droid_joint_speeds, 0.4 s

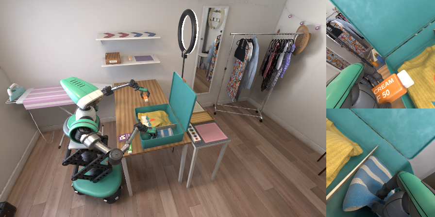R joints 71 44 -68 106 27 -69 62, 616 -122 836, 21 1 -98, 98 3 21, 7, tips 17 30 125, 22 51 126, 9 52 126, -12 46 120, -28 49 109. L joints 84 61 -51 100 60 -76 33, 622 301 1016, 15 0 -99, -99 0 -15, 40, tips 15 -17 125, 22 -71 125, 4 -71 125, -12 -72 122, -27 -88 110. Torso joints 179. Base. Camera 394 -1147 1895, 23 78 -58, 96 -27 2

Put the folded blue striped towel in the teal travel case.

[-0.12, 0.05, -0.04, 0.09, -0.27, 0.05, 0.19, 1.00, 0.000, 0.000, 0.000, 0.000, 0.000, 0.000, 0.000, 0.000, 0.000, 0.000, 0.000, 0.000, 0.000, 0.000, 0.000, 0.00, 0.00, 0.00, 0.00, 0.00, 0.00, 0.00, 0.74, 0.000, 0.000, 0.000, 0.000, 0.000, 0.000, 0.000, 0.000, 0.000, 0.000, 0.000, 0.000, 0.000, 0.000, 0.000, 0.000, 0.000, 0.000, 0.000]
